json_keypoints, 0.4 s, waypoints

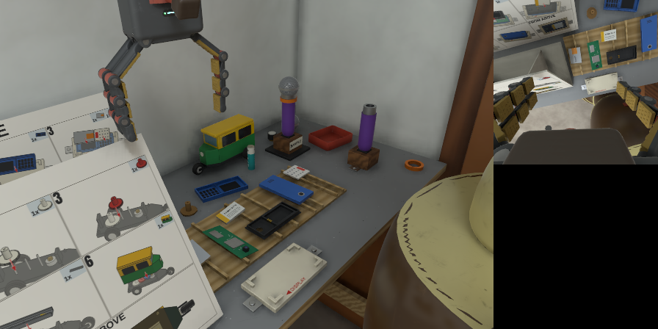R 429 248 278, 0 0 -100, -2 -100 0, 131. Camera -45 452 492, 72 -49 -49, -58 -82 -3
{"arm": {"points": [429.6, 248.1, 397.8, 430.8, 323.1, 277.6, 427.9, 172.4, 278.0]}}

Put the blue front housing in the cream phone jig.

{"arm": {"points": [473.9, 163.8, 388.4, 494.8, 208.4, 268.5, 454.1, 119.6, 268.3]}}
